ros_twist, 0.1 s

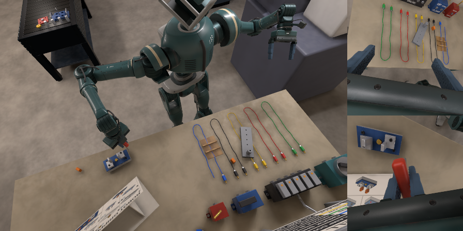R 223 -533 192, 1 0 -100, -35 94 0, 16. L 343 339 321, 58 -45 -68, -42 -88 23, 110. Base. Camera 667 -466 1025, -45 22 -87, 56 83 -7

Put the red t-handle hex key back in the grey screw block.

right_twist: {linear: {x: 0.138, y: 0.203, z: -0.019}, angular: {x: -0.02, y: 0.02, z: 1.38}}
right_gripper: {position: 0.000}
left_twist: {linear: {x: 0.000, y: 0.000, z: 0.000}, angular: {x: 0.00, y: 0.00, z: 0.00}}
left_gripper: {position: 0.110}
cmd_vel: {linear: {x: 0.000, y: 0.000}, angular: {z: 0.00}}
